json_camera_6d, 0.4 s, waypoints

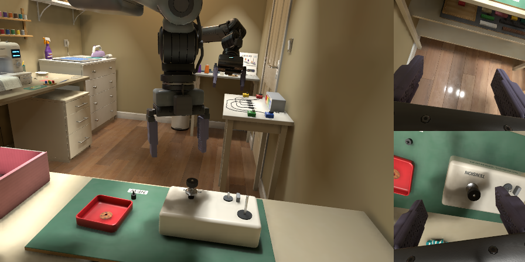R -39 35 560, -1 97 25, 95 -7 30, 94. L 119 -176 1007, -12 90 -42, -99 -12 3, 94. Base. Camera 1190, 7 -94 -33
{"right": {"position": [-0.039, 0.035, 0.560], "rotation": [-0.311, -0.244, 0.918, 0.950, -0.067, 0.304], "gripper": 0.094}, "left": {"position": [0.119, -0.176, 1.007], "rotation": [0.024, -0.419, -0.908, -0.993, -0.119, 0.028], "gripper": 0.094}, "base": [0.000, 0.000, 0.000]}

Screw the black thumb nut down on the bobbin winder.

{"right": {"position": [-0.071, 0.008, 0.575], "rotation": [-0.372, -0.153, 0.916, 0.927, -0.115, 0.357], "gripper": 0.094}, "left": {"position": [0.120, -0.176, 1.007], "rotation": [0.024, -0.418, -0.908, -0.993, -0.118, 0.028], "gripper": 0.094}, "base": [0.000, 0.000, 0.000]}
